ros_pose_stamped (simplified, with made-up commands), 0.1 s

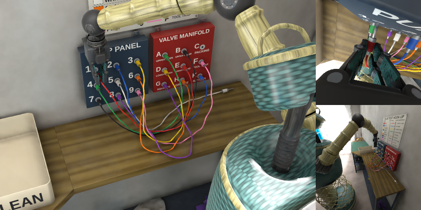R 823 124 1084, 4 -1 -100, -16 -99 0, 14. Base. Camera -369 601 2007, 65 -40 -64, -52 -86 1
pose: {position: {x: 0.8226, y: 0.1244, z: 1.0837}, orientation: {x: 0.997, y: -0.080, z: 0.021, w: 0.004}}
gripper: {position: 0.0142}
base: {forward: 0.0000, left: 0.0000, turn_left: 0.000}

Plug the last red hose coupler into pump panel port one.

pose: {position: {x: 0.8312, y: 0.1233, z: 1.0834}, orientation: {x: 0.997, y: -0.079, z: 0.022, w: 0.004}}
gripper: {position: 0.0000}
